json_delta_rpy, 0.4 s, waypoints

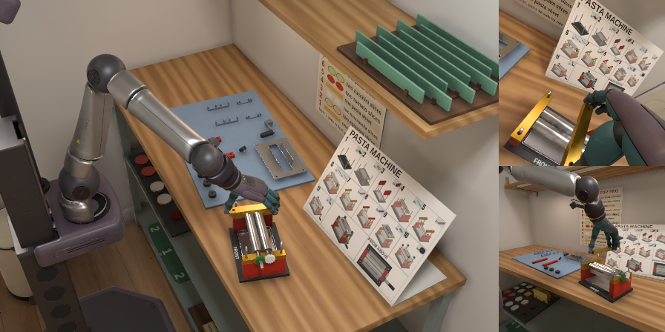R 442 -319 178, -1 7 -100, 97 -25 -3, 96, tips 15 -16 121, 21 111 121, 4 111 124, -12 106 121, -28 104 103. Base. Camera -47 -1334 1290, 33 68 -65, 90 -44 -1

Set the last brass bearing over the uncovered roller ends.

{"arm": {"position": {"x": -8.4, "y": -89.8, "z": -21.6}, "rotation": {"roll": 0.6, "pitch": 0.0, "yaw": -1.3}, "thumb": {"thumb_x": -0.8, "thumb_y": 11.6, "thumb_z": 3.2}, "index": {"index_x": -0.1, "index_y": -10.4, "index_z": 3.3}, "middle": {"middle_x": 0.0, "middle_y": -6.5, "middle_z": 1.1}, "ring": {"ring_x": -0.1, "ring_y": -0.5, "ring_z": -0.2}, "little": {"little_x": -0.1, "little_y": 0.0, "little_z": 0.1}}}
